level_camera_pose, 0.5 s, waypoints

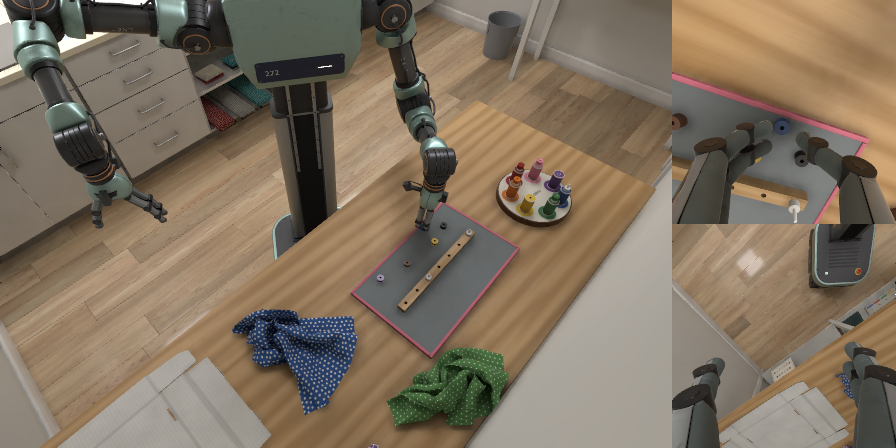R -515 785 626, 0 100 0, 99 0 16, 126, tips 0 -75 146, 12 74 147, -12 74 147. L 235 1002 775, 0 100 0, 45 0 89, 25, tips 0 22 146, 12 -20 146, -12 -20 146. Base. Camera 1056, -3 80 61, 100 3 0
R371696407500600500599500516126t500500500i500500500m500500500 L559751444500600500545500589025t500500500i500500500m500500500 B500500500

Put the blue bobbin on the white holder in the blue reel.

L559756444500600500545500589025i500501500
